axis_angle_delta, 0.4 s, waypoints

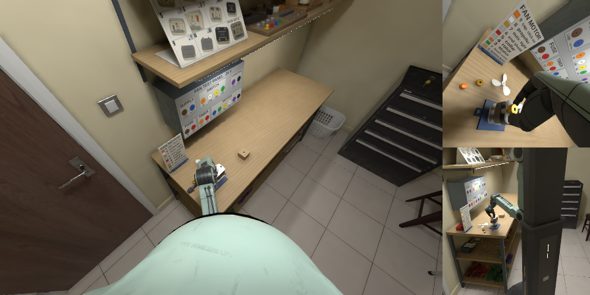R 553 103 140, 17 -30 -94, 88 48 0, 11, tips 18 35 149, 21 76 150, 8 54 76, -13 52 68. Base. Head 5 52. Camera 105 7 956, 61 5 -79, 9 -100 0

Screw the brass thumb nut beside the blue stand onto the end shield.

position: -0.1 -0.1 0.0; rotation: -0.01 0.00 1.00 9.4; gripper: 1.6; thumb: 0.1 -0.4 0.0; index: 0.0 0.5 0.0; middle: 0.0 -0.2 0.5; ring: 0.0 -0.3 0.7
base: 0.0 0.0 0.0
head: 0.1 0.0
